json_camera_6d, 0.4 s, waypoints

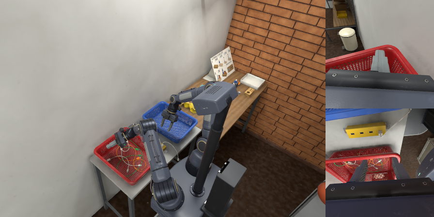R 20 135 1575, -32 88 35, 76 46 -46, 56. L -371 260 1500, -86 50 -7, -42 -62 66, 0. Base. Camera 2157, 6 -75 -66
{"right": {"position": [0.020, 0.135, 1.575], "rotation": [0.569, -0.121, 0.814, 0.758, 0.461, -0.461], "gripper": 0.056}, "left": {"position": [-0.371, 0.260, 1.500], "rotation": [-0.289, -0.599, -0.747, -0.418, -0.623, 0.661], "gripper": 0.000}, "base": [0.000, 0.000, 0.000]}

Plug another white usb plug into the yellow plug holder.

{"right": {"position": [0.020, 0.136, 1.575], "rotation": [0.569, -0.127, 0.812, 0.759, 0.461, -0.460], "gripper": 0.056}, "left": {"position": [-0.376, 0.313, 1.544], "rotation": [-0.728, -0.122, -0.675, -0.481, -0.611, 0.629], "gripper": 0.027}, "base": [0.000, 0.000, 0.000]}
